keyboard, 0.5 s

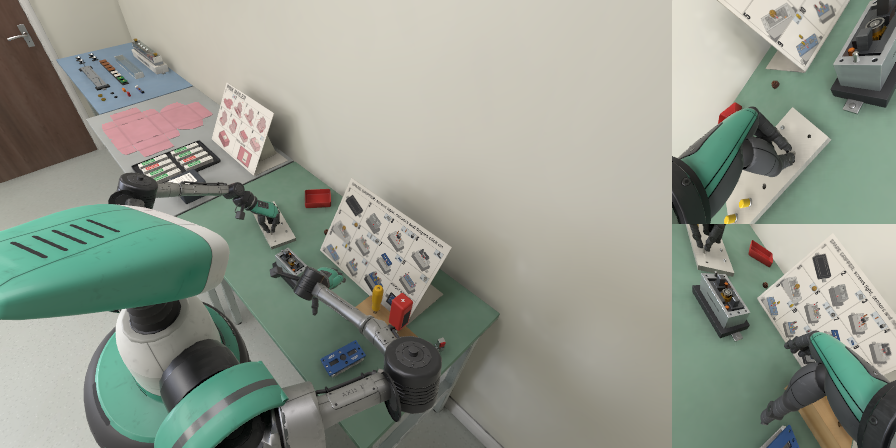R -47 902 631, 0 100 0, 37 0 93, 96, tips 15 -12 123, 21 106 124, 4 106 125, -13 107 122, -28 104 102. L -255 996 993, 0 100 1, -98 0 -18, 0, tips 15 -35 125, 17 -52 126, 7 -44 67, -10 -41 59, -21 -40 54. Base. Camera 1036, -1 70 72, 100 1 0

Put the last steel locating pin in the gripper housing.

L> d29 r76 s48
